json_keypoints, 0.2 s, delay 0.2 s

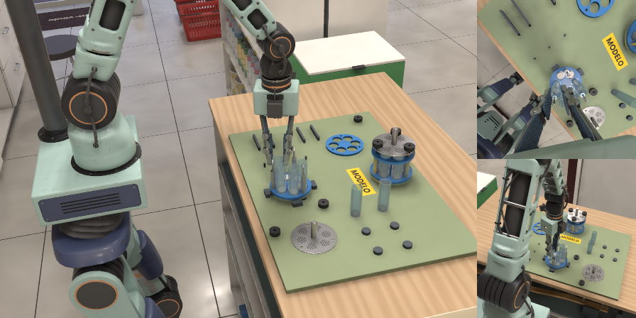R 409 0 111, -1 0 -100, 94 -35 -1, 24. Base. Camera 148 -1032 832, 13 82 -56, 98 -20 -7
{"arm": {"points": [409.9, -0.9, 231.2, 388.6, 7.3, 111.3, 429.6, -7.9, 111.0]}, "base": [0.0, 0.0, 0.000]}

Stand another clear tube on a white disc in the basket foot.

{"arm": {"points": [409.8, -0.8, 230.5, 383.8, 9.1, 110.7, 434.4, -9.7, 110.3]}, "base": [-0.1, 0.1, 0.000]}
